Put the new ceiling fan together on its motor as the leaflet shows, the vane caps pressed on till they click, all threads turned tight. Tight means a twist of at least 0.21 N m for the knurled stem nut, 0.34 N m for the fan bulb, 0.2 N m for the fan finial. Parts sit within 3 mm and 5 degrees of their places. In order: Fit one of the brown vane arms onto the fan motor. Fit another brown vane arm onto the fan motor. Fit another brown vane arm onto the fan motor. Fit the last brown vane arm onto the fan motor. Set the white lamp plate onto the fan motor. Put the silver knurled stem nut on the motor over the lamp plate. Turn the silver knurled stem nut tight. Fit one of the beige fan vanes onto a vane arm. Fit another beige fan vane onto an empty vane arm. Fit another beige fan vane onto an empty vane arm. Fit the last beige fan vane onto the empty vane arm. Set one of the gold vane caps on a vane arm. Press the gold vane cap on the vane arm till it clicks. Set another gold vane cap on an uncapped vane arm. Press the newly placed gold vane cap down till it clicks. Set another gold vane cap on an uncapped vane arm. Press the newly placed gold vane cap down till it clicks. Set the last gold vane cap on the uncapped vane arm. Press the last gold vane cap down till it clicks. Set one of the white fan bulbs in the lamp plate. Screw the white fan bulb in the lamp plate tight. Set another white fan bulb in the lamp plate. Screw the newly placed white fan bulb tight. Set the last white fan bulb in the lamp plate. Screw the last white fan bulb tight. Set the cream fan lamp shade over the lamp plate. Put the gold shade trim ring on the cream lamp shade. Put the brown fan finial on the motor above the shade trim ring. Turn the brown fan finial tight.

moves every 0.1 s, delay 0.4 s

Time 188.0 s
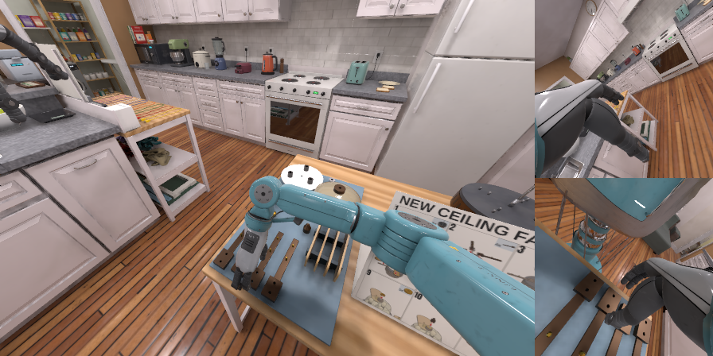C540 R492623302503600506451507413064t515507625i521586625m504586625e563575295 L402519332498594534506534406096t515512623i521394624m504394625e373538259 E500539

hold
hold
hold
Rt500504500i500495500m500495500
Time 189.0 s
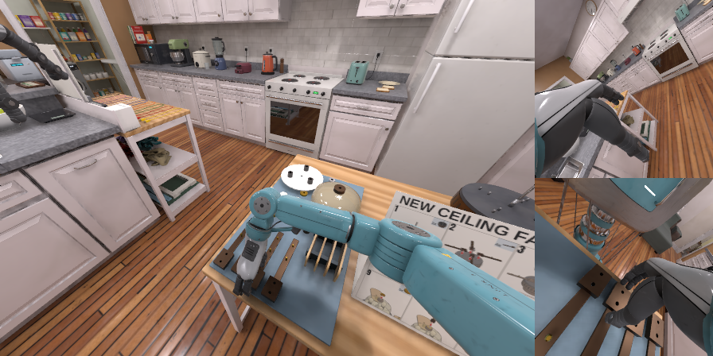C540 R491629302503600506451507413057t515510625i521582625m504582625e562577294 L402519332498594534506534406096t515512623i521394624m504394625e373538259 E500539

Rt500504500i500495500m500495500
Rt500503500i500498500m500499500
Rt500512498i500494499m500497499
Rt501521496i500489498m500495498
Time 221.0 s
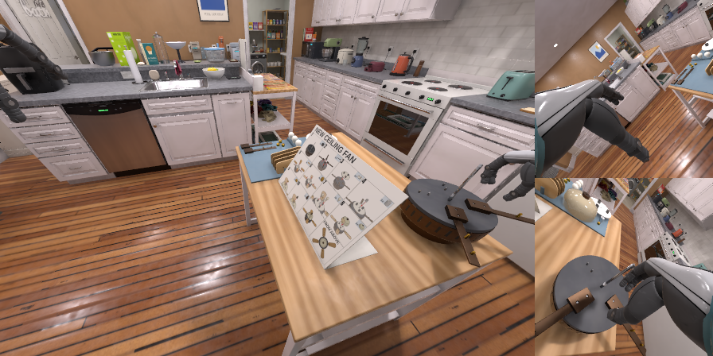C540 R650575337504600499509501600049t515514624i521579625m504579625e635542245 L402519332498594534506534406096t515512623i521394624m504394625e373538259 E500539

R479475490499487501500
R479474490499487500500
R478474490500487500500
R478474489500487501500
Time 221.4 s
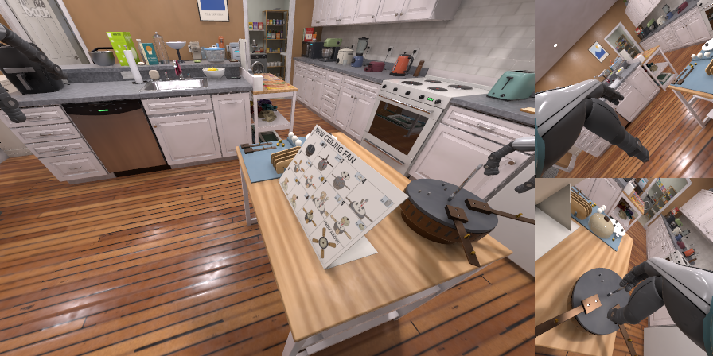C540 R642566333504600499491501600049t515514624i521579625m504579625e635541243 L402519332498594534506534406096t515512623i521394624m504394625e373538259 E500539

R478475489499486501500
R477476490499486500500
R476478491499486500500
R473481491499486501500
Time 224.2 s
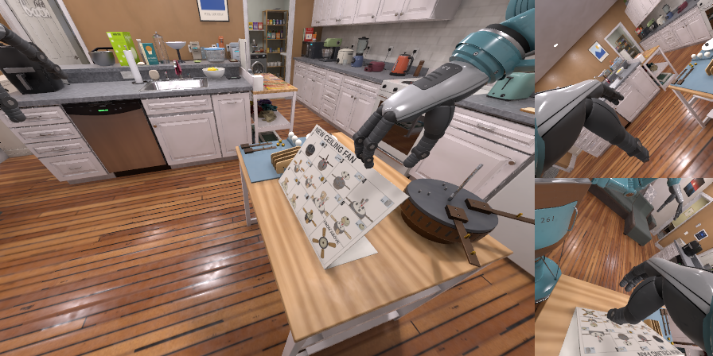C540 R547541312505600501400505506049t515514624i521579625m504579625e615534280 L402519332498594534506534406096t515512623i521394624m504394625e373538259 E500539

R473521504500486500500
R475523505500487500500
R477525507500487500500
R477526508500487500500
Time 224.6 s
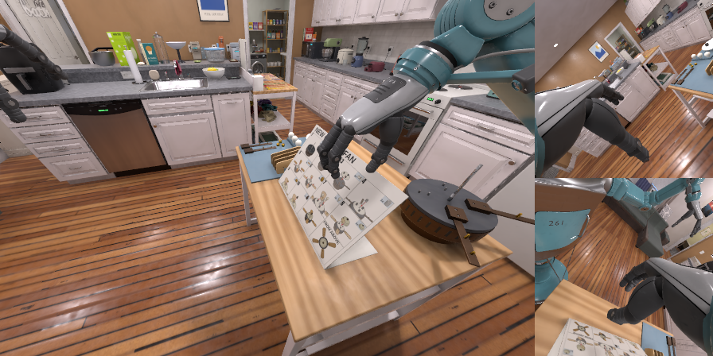C540 R534546312505600502401505485049t515514624i521579625m504579625e605536288 L402519332498594534506534406096t515512623i521394624m504394625e373538259 E500539

R477526507500487500500
R477526506500487500500
R477526507501487500500e477508510
R477525507501487500500
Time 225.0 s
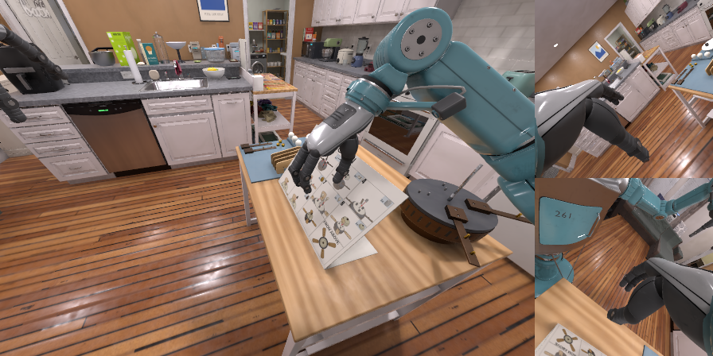C540 R525555315505600502405506468049t515514624i521579625m504579625e598539293 L402519332498594534506534406096t515512623i521394624m504394625e373538259 E500539

R477525507500487499500
R477526507500487499500
R477526507500487500500
R478525506501487500500
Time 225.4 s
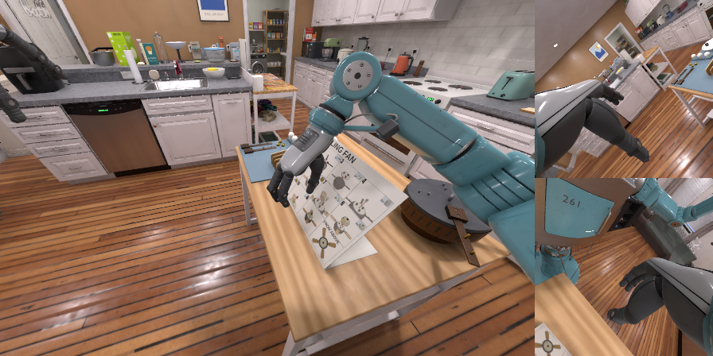C540 R513568318505600503415506448049t515514624i521579625m504579625e586545298 L402519332498594534506534406096t515512623i521394624m504394625e373538259 E500539

R481521505501489500500
R485516504500492500500
R492509503500495500500
hold
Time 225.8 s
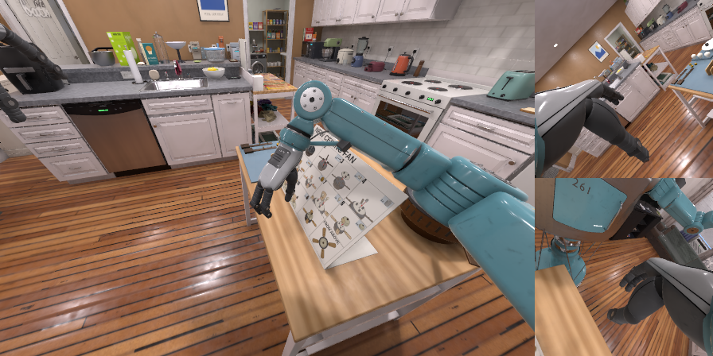C540 R504579321505600504427506432049t515514624i521579625m504579625e573549301 L402519332498594534506534406096t515512623i521394624m504394625e373538259 E500539

hold
hold
B500503498
B502509491
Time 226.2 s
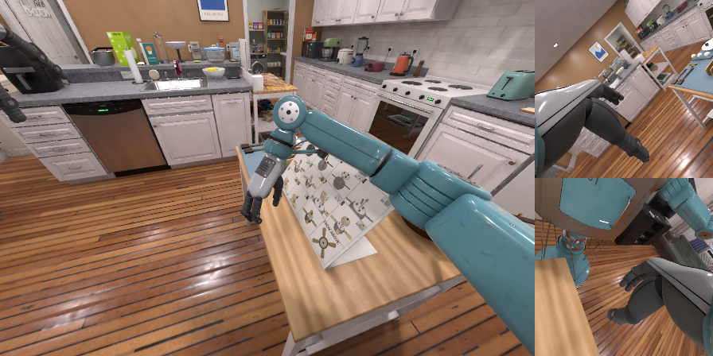C540 R499583322504600504433506426049t515514624i521579625m504579625e567551302 L402519332498594534506534406096t515512623i521394624m504394625e373538259 E500539

B504517482
B505526473
B507535464
B509543456
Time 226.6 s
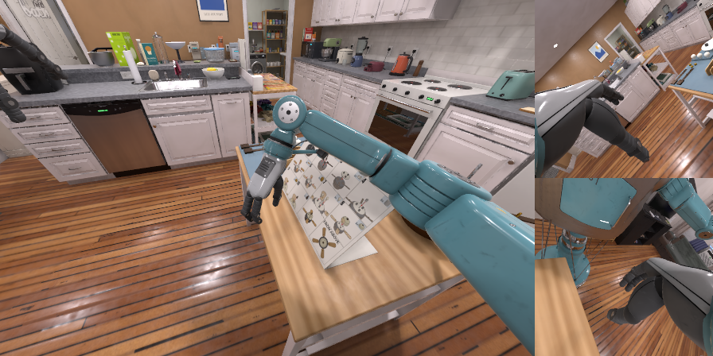C540 R499583322504600505432506427049t515514624i521579625m504579625e567551302 L402519332498594534506534406096t515512623i521394624m504394625e372538259 E500539

B511550449
B512555444
B514559439
B515562435
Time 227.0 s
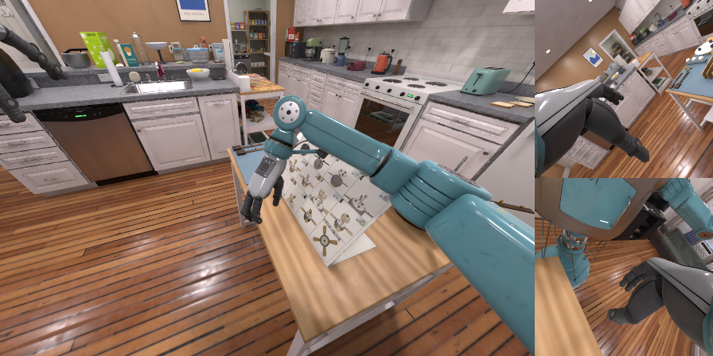C540 R499583322504600505432506427049t515514624i521579625m504579625e567551302 L402519332498594534506534406096t515512623i521394624m504394625e372538259 E500539

B515565433
B516566432
B516565432
B515563434
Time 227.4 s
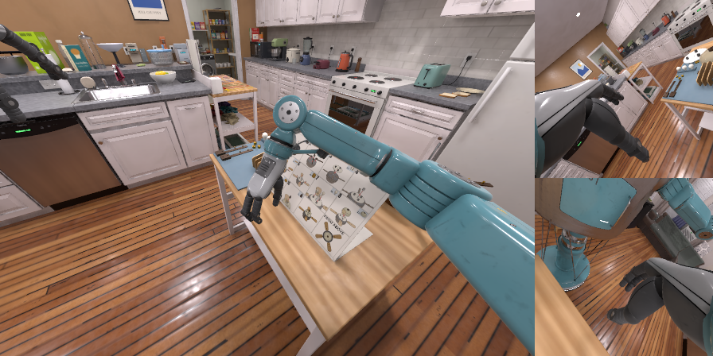C540 R500583322504600505432506427049t515514624i521579625m504579625e568551303 L402519332498594534506534406096t515512623i521394624m504394625e375538255 E500539

B514560438
B513556442
B512551447
B510545453
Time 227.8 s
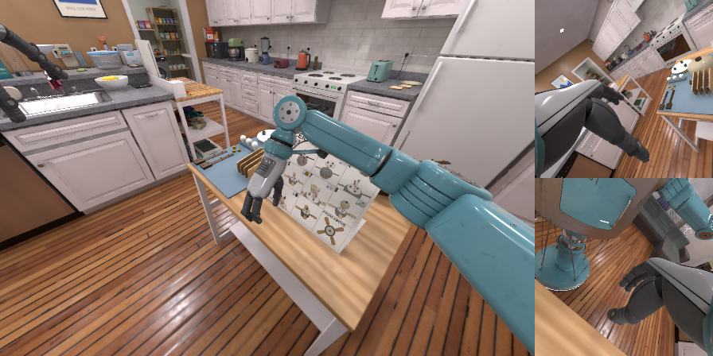C540 R500583322504600505432506427049t515514624i521579625m504579625e567551302 L402519332498594534506534406096t515512623i521394624m504394625e373538259 E500539

B508538461
B506530469
B504521478
B502512487
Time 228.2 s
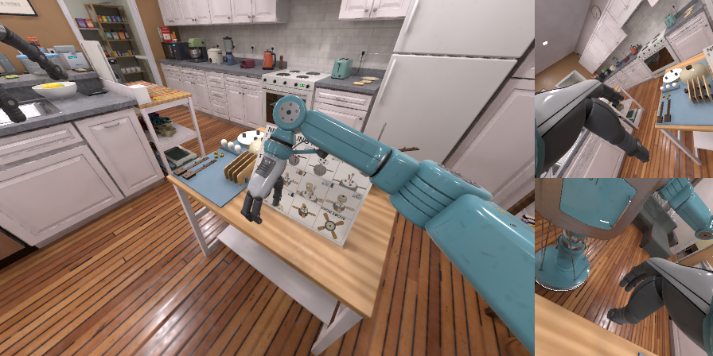C540 R500583322504600505432506427049t515514624i521579625m504579625e568551302 L402519332498594534506534406096t515512623i521394624m504394625e373538259 E500539

B502505496
B505504502
R500500500 B512507505
B520513508
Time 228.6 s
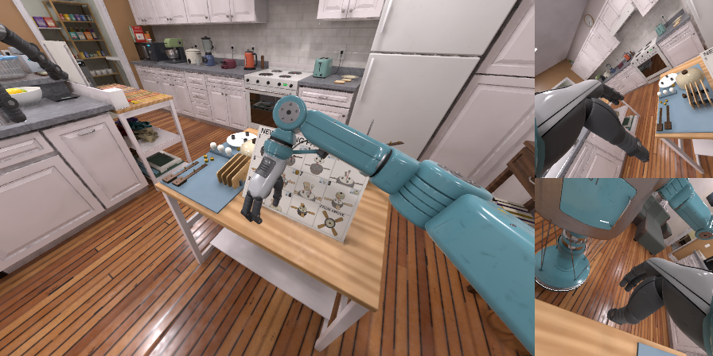C540 R500583322505600505432506427049t515514624i521579625m504579625e568551302 L402519332498594534506534406096t515512623i521394624m504394625e373538259 E500539

B527518511
B534522513
B540526515
B544530518
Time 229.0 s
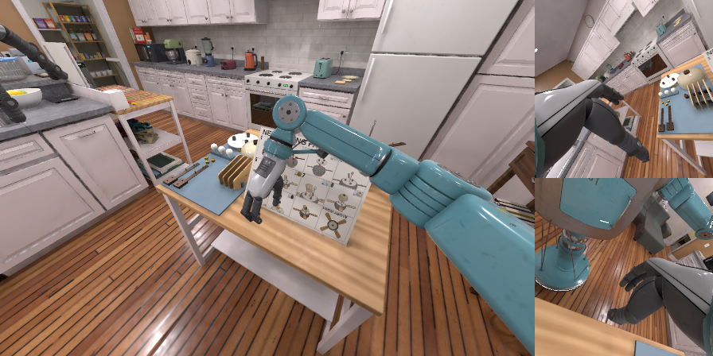C540 R499583322504600505432507427049t515514624i521579625m504579625e568551301 L402519332498594534506534406096t515512623i521394624m504394625e373538259 E500539

B548533520
B552535521
B555536522
B556537523
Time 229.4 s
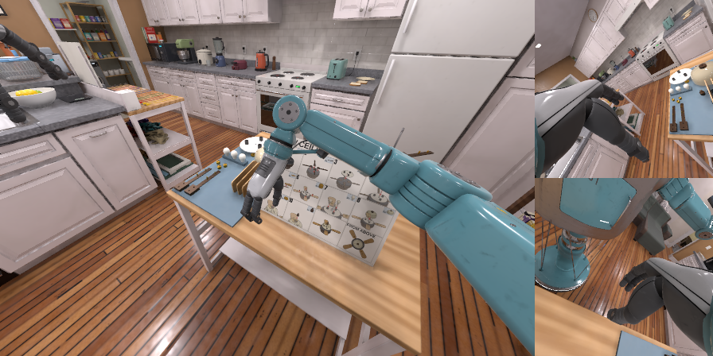C540 R499583322504600505432506427049t515514624i521579625m504579625e567551302 L402519332498594534506534406096t515512623i521394624m504394625e372538259 E500539

B557538523
B556538523
B554537522
B552535521
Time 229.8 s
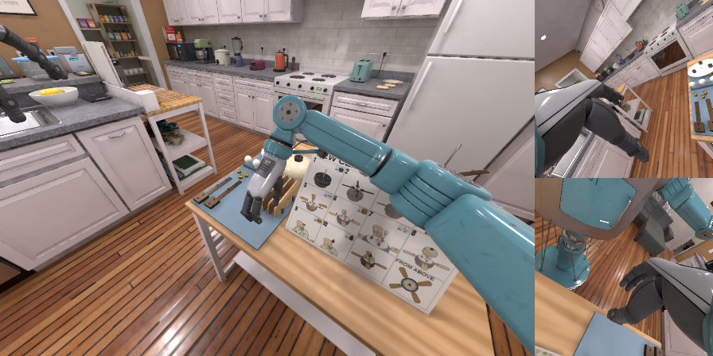C540 R499583322504600505432506427049t515514624i521579625m504579625e570551298 L402519332498594534506534406096t515512623i521394624m504394625e375538257 E500539

B549532520
B544529518
B539526516
B533522513
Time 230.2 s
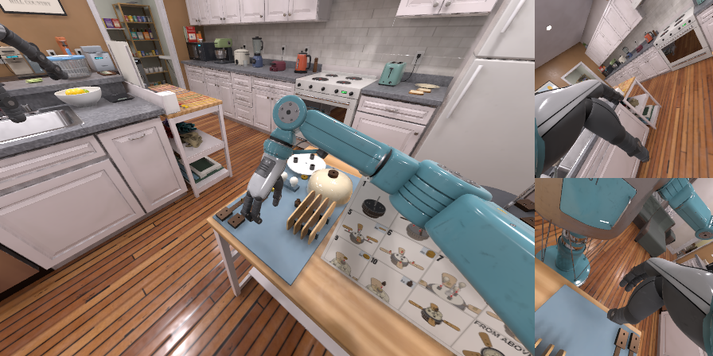C540 R500583322505600505432506427049t515514624i521579625m504579625e567551302 L402519332498594534506534406096t515512623i521394624m504394625e373538259 E500539

B527517511
B520513508
B513508505
hold
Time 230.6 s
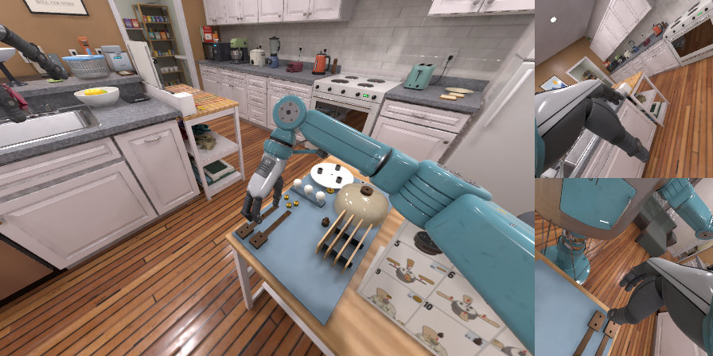C540 R500583322505600505432506427049t515514624i521579625m504579625e567551302 L402519332498594534506534406096t515512623i521394624m504394625e373538259 E500539

hold
hold
hold
hold
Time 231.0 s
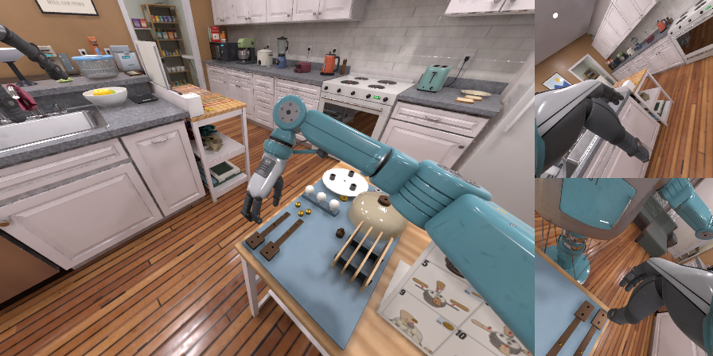C540 R500583322505600504432506427049t515514624i521579625m504579625e568551301 L402519332498594534506534406096t515512623i521394624m504394625e373538259 E500539

hold
hold
hold
hold
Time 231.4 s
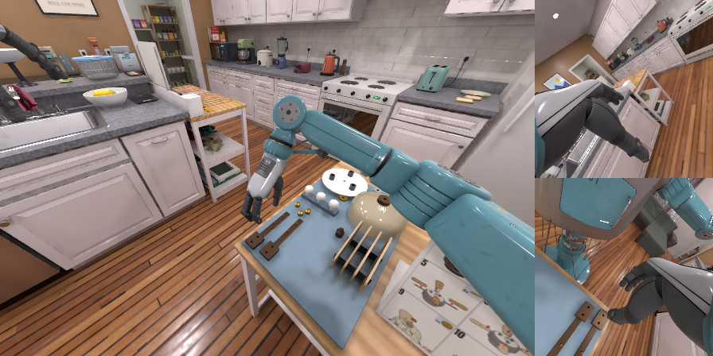C540 R500583322504600505432506427049t515514624i521579625m504579625e567551302 L402519332498594534506534406096t515512623i521394624m504394625e373538259 E500539

R501508500
R502519500
R504534500500501500500
R505545501
R505551501500501500500
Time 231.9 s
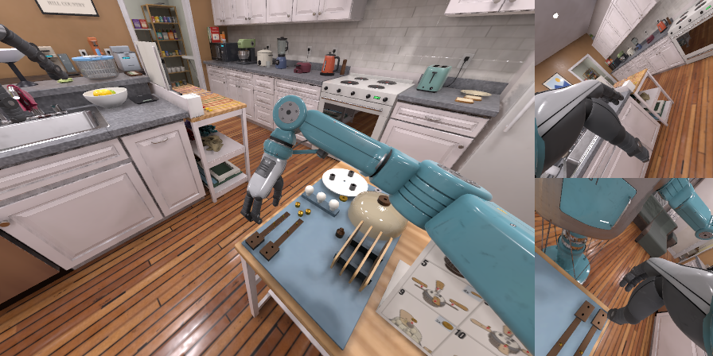C540 R500583322504600505432506427049t515514624i521579625m504579625e567551302 L402519332498594534506534406096t515512623i521394624m504394625e373538259 E500539

R504549501
R503538500500501500500e503516495
R501525500e502509497
R500512500e501504498
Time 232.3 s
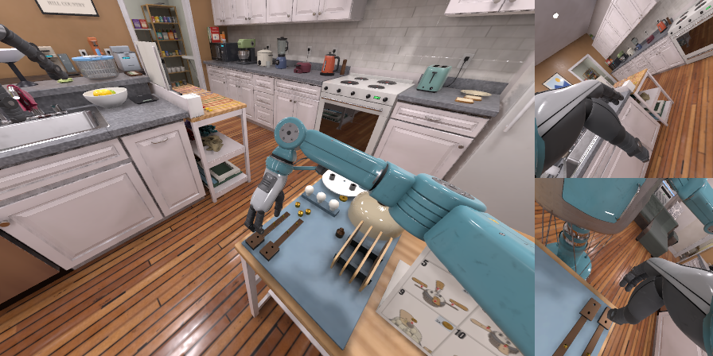C540 R501596322505600505432506427049t515514624i521579625m504579625e569558300 L402519332498594534506534406096t515512623i521394624m504394625e373538259 E500539

hold
hold
hold
hold
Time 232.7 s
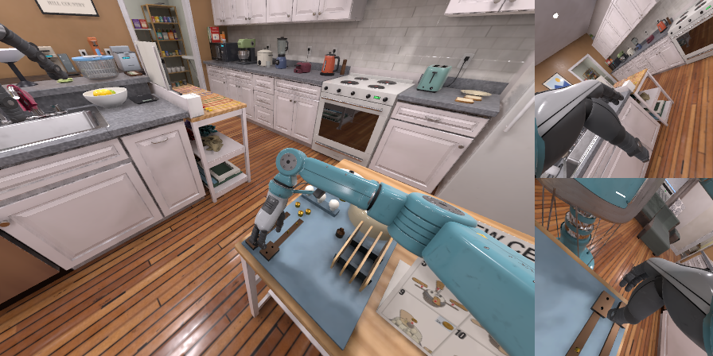C540 R502613322505600504431506428049t515514624i521579625m504579625e570566298 L402519332498594534506534406096t515512623i521394624m504394625e373538259 E500539

R500506500t500495500i500506500m500506500
R500512499t500493500i500508500m500508500
R499518499t500493500
R498520499
R498521499
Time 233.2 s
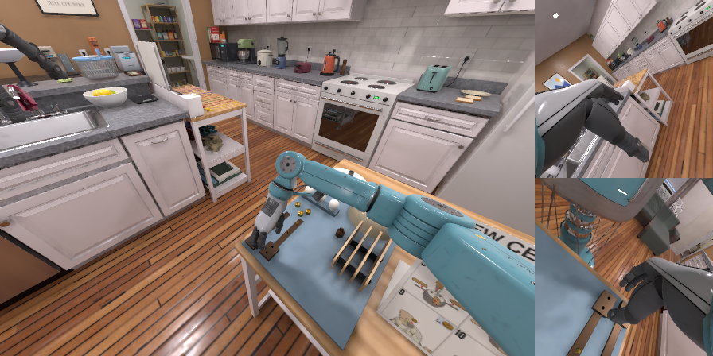C540 R502614322505600504431506428049t515514624i521579625m504579625e570566298 L402519332498594534506534406096t515512623i521394624m504394625e373538259 E500539

R500520500
R501518500
R500515500
R500508500
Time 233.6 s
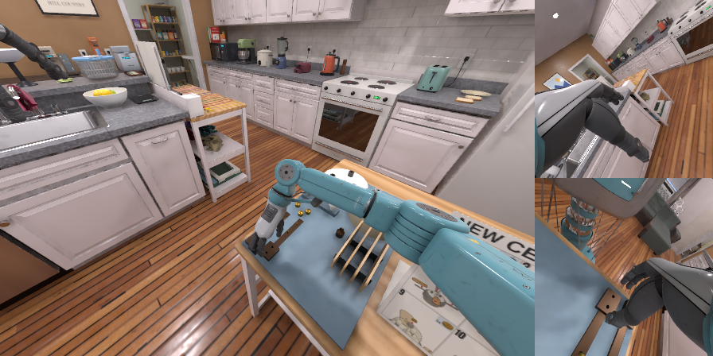C540 R502621322505600504431506428064t515508624i521586625m504586625e569570297 L402519332498594534506534406096t515512623i521394624m504394625e373538259 E500539

R500503500
hold
hold
hold
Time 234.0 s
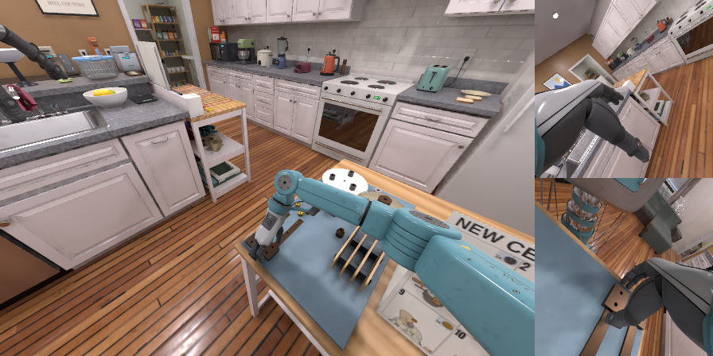C540 R502629322505600504431506428064t515507624i521586625m504587625e568573296 L402519332498594534506534406096t515512623i521394624m504394625e373538259 E500539

Rt500506500i500495500m500495500
hold
Ri500495500m500495500
Rt500504500i500495500m500495500
Rt500504500i500495500m500495500
Ri500495500m500495500
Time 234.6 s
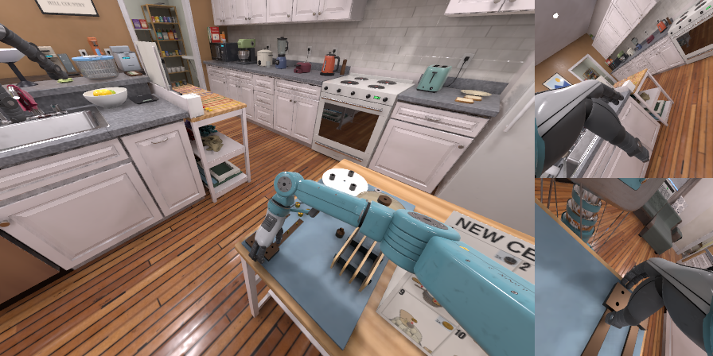C540 R502629322505600504431506428057t515511625i521583625m504583625e568573296 L402519332498594534506534406096t515512623i521394624m504394625e373538259 E500539

Rt500504500i500495500m500495500
Rt500503500i500498500m500499500
Rt501512498i500494499m500497499
Rt502521496i500489498m500495498
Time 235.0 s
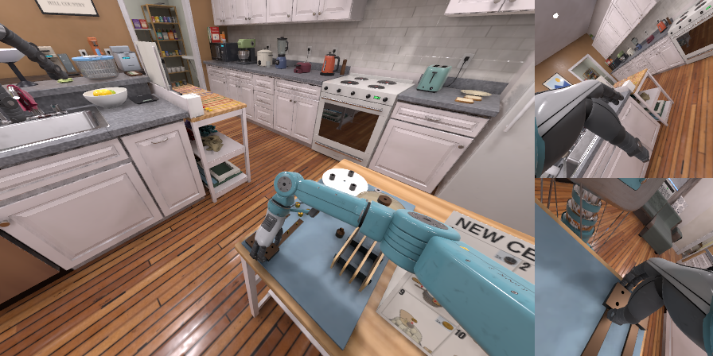C540 R502629322505600504431506428049t515515625i521578625m504578625e568573296 L402519332498594534506534406096t515512623i521394624m504394625e373538259 E500539

Rt502523495i500487497m500493498
Rt502523495i499484497m500491498
hold
hold
Rt501523495
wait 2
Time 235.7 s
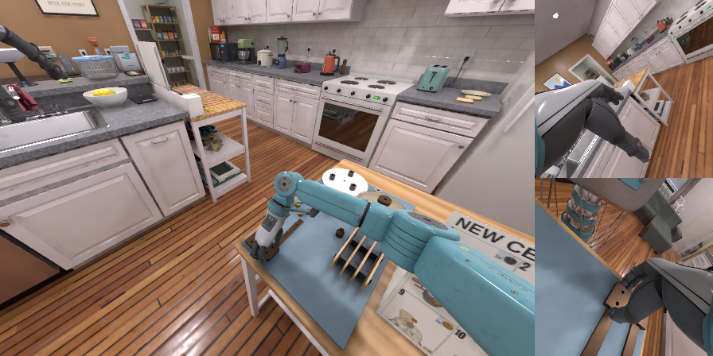C540 R502629322505600504431506428045t515517624i521576625m504577625e568573295 L402519332498594534506534406096t515512623i521394624m504394625e373538259 E500539

R500489500
R501477500501501499500
R508463500501506495500e514480506
R516454500502512491500
R523451500503517487500
R526454501503520486500
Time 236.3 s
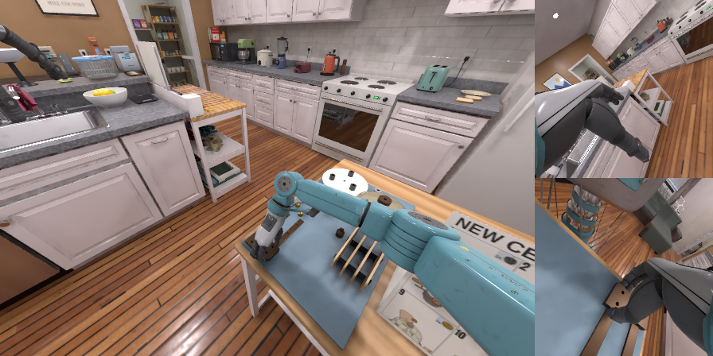C540 R502627322505600504431506428045t515517624i521576625m504577625e568572296 L402519332498594534506534406096t515512623i521394624m504394625e373538259 E500539

R528458503503523486500
R530462506503526486500
R531466508503528486500
R532470508504530487500e519474497
